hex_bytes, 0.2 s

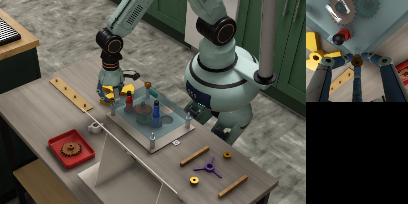R -129 1044 1313, 1 100 0, -60 1 -80, 22, tips 0 -18 146, 17 9 146, -17 11 146. Base. Camera 1115, 1 63 78, 100 -2 0

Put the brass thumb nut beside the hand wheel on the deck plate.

808806801805806D98F428008008007F480A7F8800800800800800800
